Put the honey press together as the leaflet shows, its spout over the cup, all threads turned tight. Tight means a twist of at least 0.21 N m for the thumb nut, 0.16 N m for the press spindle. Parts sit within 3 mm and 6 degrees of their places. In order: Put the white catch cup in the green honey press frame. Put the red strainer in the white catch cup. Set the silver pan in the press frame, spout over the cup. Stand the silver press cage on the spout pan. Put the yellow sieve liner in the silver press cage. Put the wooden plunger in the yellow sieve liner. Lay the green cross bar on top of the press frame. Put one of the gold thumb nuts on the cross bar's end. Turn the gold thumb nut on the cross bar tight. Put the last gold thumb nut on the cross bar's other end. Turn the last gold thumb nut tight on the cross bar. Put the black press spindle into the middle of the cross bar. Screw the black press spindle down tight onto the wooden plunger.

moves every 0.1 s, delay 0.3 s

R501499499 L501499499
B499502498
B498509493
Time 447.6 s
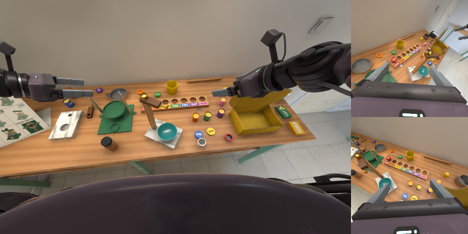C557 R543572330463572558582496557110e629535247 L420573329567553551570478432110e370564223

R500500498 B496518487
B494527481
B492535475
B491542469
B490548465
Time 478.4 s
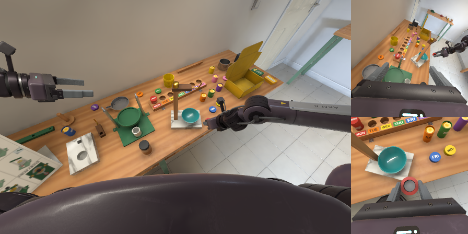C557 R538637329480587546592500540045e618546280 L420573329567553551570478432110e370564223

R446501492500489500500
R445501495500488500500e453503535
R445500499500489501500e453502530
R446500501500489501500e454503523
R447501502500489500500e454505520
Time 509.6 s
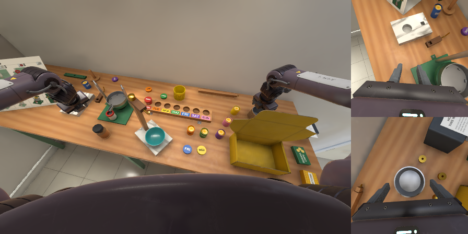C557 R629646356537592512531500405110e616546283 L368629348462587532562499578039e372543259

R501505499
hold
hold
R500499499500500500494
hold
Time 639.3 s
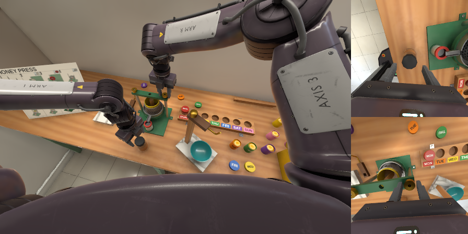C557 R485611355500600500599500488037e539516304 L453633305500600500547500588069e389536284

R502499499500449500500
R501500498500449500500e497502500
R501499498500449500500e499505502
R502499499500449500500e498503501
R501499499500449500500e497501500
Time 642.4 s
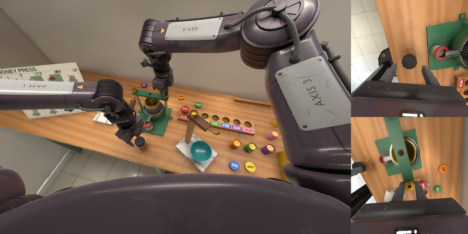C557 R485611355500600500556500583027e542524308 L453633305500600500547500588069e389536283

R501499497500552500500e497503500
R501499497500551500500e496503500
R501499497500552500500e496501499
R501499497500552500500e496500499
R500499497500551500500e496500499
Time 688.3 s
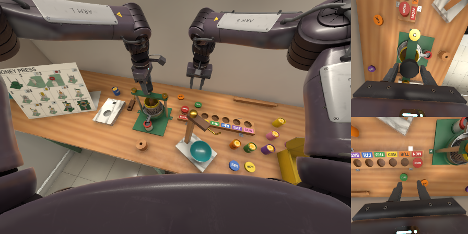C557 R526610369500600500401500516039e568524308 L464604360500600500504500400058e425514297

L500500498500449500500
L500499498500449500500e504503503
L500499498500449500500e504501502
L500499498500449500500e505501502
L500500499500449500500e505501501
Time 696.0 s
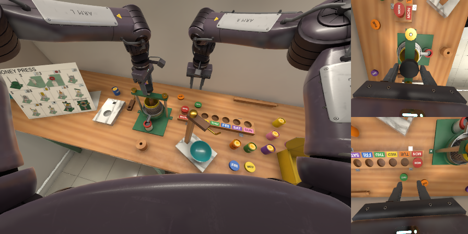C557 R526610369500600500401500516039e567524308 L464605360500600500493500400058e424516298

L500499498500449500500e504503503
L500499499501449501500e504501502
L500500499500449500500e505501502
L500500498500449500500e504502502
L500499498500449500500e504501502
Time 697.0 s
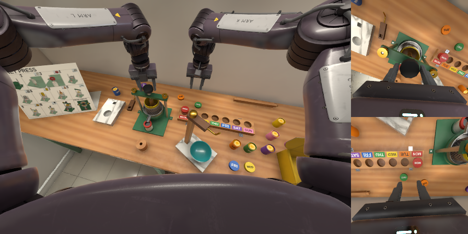C557 R526611369500600500401500516039e568524308 L464606360500600500595500531058e422519299

L500499498500449501500e504502502
L500499498500449501500e504501501
L500500499500448500500e504502502
L500500498500449500500e503503502
L500499498501449500500e503503502
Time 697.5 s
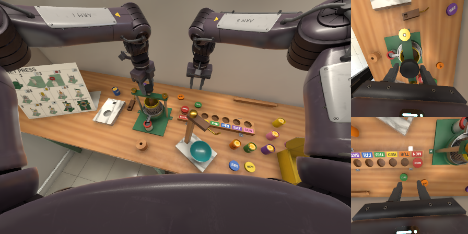C557 R526611369500600500401500516039e568524308 L464605360500600500527500596058e423518299

L500499498500452500500e504502502
L500499499500470500500
hold
L500500498
L500500498500500500460
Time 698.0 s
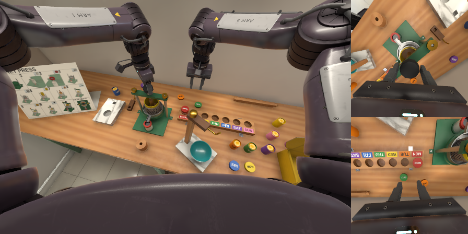C557 R526610369500600500401500516039e568524308 L464605360500600500440500580058e422519299

L500499498500500500460
L500499498500500500460
L500499498500500500460
L500499498500504500490
L500499498500522500490
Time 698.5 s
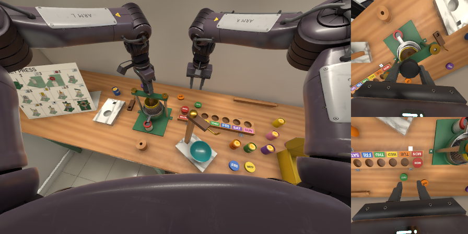C557 R526611369500600500401500516039e568524308 L464606360500600500437500578051e422519299

L500499498500541500490e509491498
L500499498500550500500
L500499498500551500500
L500499498500551500500e507496500
L500499498500551500500e505502503
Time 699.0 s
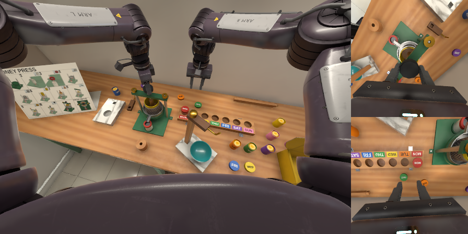C557 R526611369500600500401500516039e568524308 L464606360500600500485500599051e424515297

L500499498500551500500
L500499498500551500500e505502502
L500499498500551500500e503506504
L500499498500551500500
L500499498500551500500e505502503
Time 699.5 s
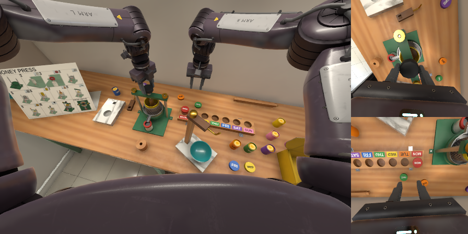C557 R526611368500600500401500516039e568524308 L464606360500600500573500568051e425513297

L500499498500552500500
L500499498500551500500e505503503
L500499498500551500500e502506504
L500499498500552500500
L500499498500552500500e505502502
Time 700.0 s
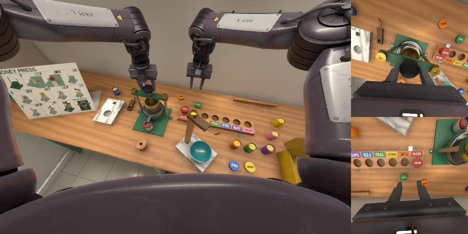C557 R526611368500600500401500516039e568524308 L464606360500600500597500477051e425513297

L499499498500551500500e502506503
L499499498500551500500e503504503
L499499498500551500500e504502502
L500499498500551500500e503503502
L500499498500551500500
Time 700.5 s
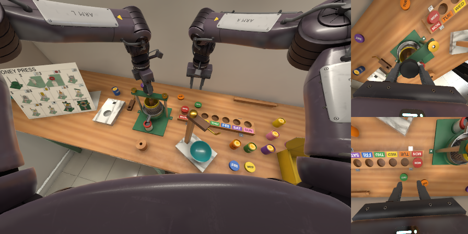C557 R526611368500600500401500516039e567524308 L464606360500600500535500406051e425514297

L500499498500552500500
L500499498500552500500
L499499498500547500500
L499499498500529500500
L499499498501510500500
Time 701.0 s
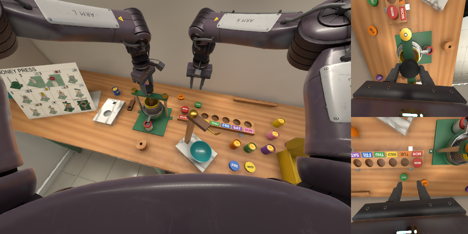C557 R526611369500600500401500516039e568524308 L464606360500600500441500419051e427511296

hold
L500499498500500500500
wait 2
L500499498500500500510
L499499498500500500507
hold
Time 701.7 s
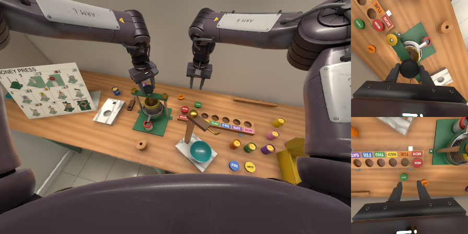C557 R526611368500600500401500516039e567524308 L464606360500600500422500437051e428509295

hold
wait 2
L500499499500496500500
L501500499500478500500
L500500499500459500500
L500499499500450500500
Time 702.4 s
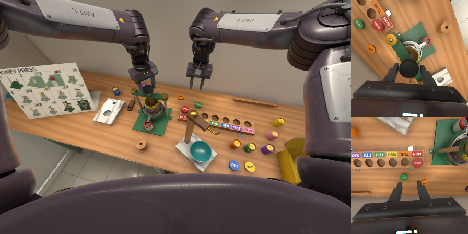C557 R526610369500600500401500516039e568524308 L464606360500600500423500437058e428509295

L500499498500449500500
L500499498501449500500
L499500498501449500500
L500500498500449500500
L500499499500449500500
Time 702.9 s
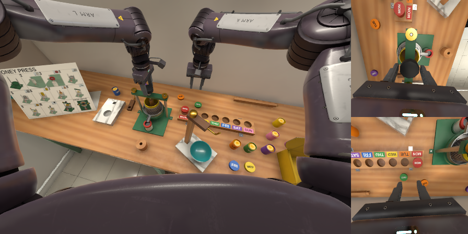C557 R526611369500600500401500516039e567524308 L464606360500600500493500400058e424515298

L500499499500449500500e502506503
L500500498500449500500e505500502
L500499498500449500500e504501502
L501499498500449500500e504501501
L500500498500449500500
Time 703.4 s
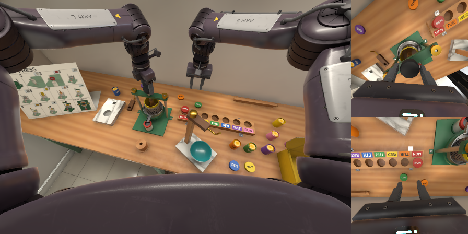C557 R526611369500600500401500516039e568524308 L464606360500600500579500438058e422519299

L500499498500449500500e503503502
L500499499500448500500e504501502
L500499499500449500500e505500502
L500500498500449500500e505501502
L500499498500449501500e504502501
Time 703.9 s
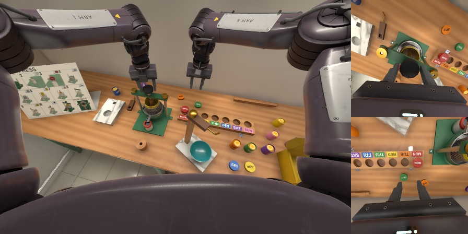C557 R526611369500600500401500516039e568524308 L464606360500600500595500531058e422519299

L500499498500449501500e506501502
L500500498500449500500
L500500499501448500500e503503502
L499500499500448500500e504500501
L500498498500449500500e504500501
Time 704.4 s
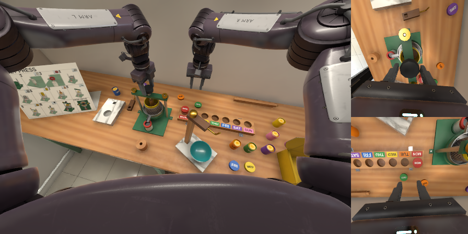C557 R526611369500600500401500516039e567524308 L464606360500600500527500596058e422520299

L500499498500453500500e504502502
L500499498500471500500
L500500498500490500500
L500500498500498500500
L500499499500500500460
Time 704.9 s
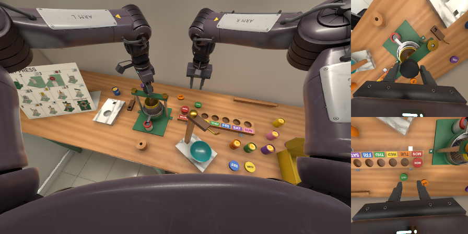C557 R526611369500600500401500516039e567524308 L464606360500600500440500580058e422519299

L500499499500500500460
L500499498500500500460
L500499498500500500460
L500499498500500500490
L500499498500500500490
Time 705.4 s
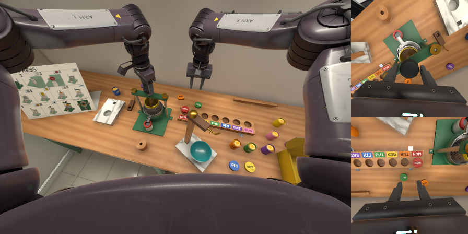C557 R526611369500600500401500516039e568524308 L464606360500600500437500578051e422520299

L500499498500504500490
L500499498500522500500
L500499498500541500500e508491498
L500500498500548500500
L500500498500550500500
L500500498500551500500
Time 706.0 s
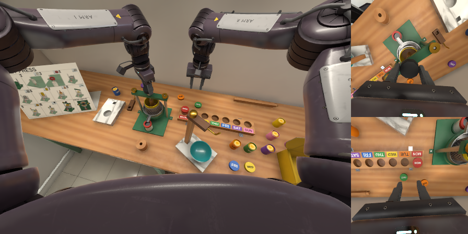C557 R526611369500600500401500516039e568524308 L464607360500600500457500590051e423517298

L500500498500550500500e506499501
L500500498500550500500e504503502
L500500498500550500500e503503502
L500500498500551500500e503503503
L500500498500551500500e503504503
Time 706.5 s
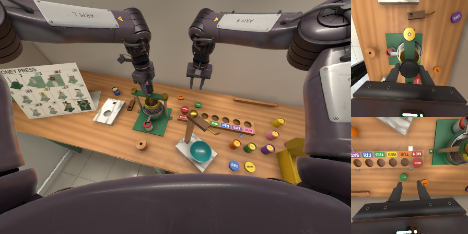C557 R526611369500600500401500516039e567524308 L464607360500600500549500587051e425514297

L500500498500550500500e503504502
L500500498500550500500e504503502
L500500498500550500500e503503503
L500500498500550500500e503503503
L500500498500550500500e505501502
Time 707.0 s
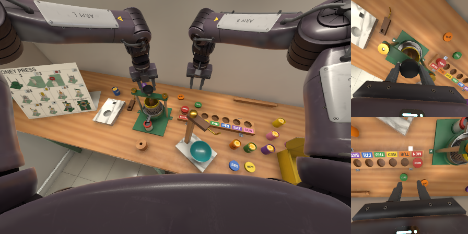C557 R526610369500600500401500516039e568523308 L464607360500600500600500510051e425514297

L500499498500551500500e504503502
L499499498500551500500e503505503
L499499498500550500500
L499499498500550500500e504502503
L499499498500551500500e504504504
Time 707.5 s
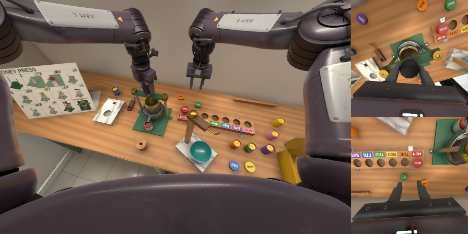C557 R526611368500600500401500516039e567524308 L464607360500600500564500424051e424514297

L499499498500551500500e505502503
L500499498500548500500
L501500498500530500500
hold
hold
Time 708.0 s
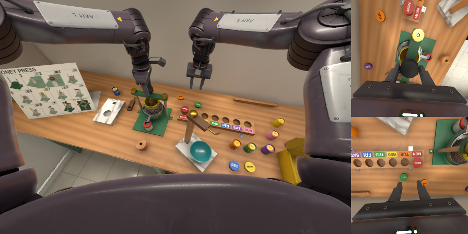C557 R526611369500600500401500516039e568524308 L464607360500600500476500403052e425514297

L500501498500502500500
hold
hold
L499501498500501500510
hold
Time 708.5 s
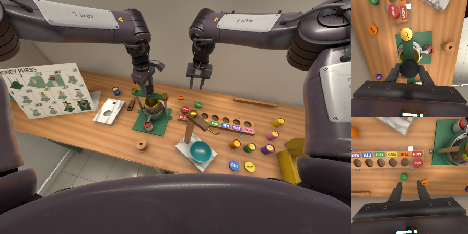C557 R526611369500600500401500516039e567524308 L464607360500600500459500409050e426513297

hold
hold
L500499499500500500500
hold
hold
hold
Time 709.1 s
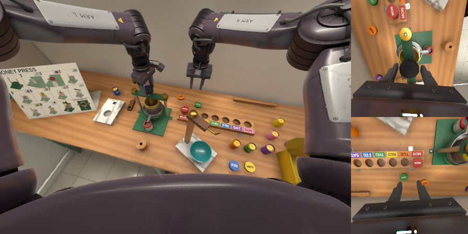C557 R526611369500600500401500516039e568524308 L464607360500600500458500409060e426513297

L500492498
L499484496500500500540
L497476486
L496472473
L494474462
L491478455
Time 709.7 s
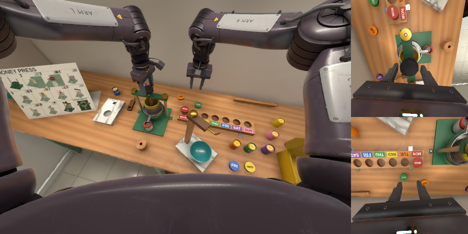C557 R526611368500600500401500516039e567524308 L464603358500600500458500409060e424509294

L491481454
L493483458
L495487468
L497491480
L499496490
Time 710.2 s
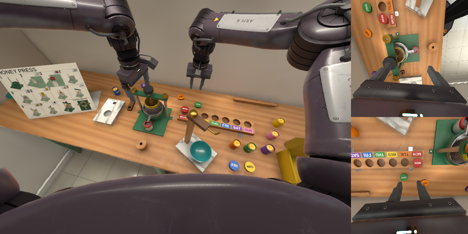C557 R526611369500600500401500516039e568524308 L460590338500600501458501409100e409502281

hold
hold
hold
hold
hold
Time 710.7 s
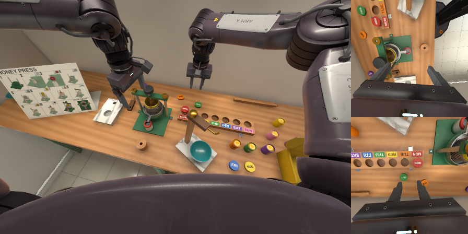C557 R526611369500600500401500516039e567524308 L459587330500600500458500409100e406501278

hold
hold
hold
hold
hold
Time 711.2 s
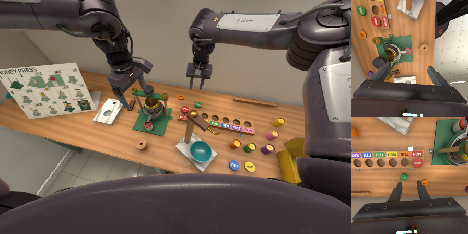C557 R526611369500600500401500516039e567524308 L459587330500600500458500409100e406501278

hold
hold
hold
hold
hold
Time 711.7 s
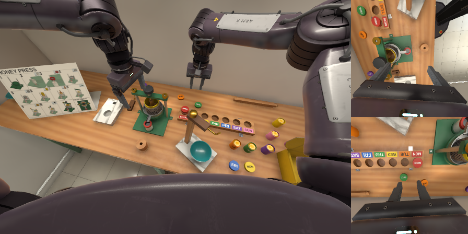C557 R526611369500600500401500516039e567524308 L459587330500600500458500409100e406501278

done
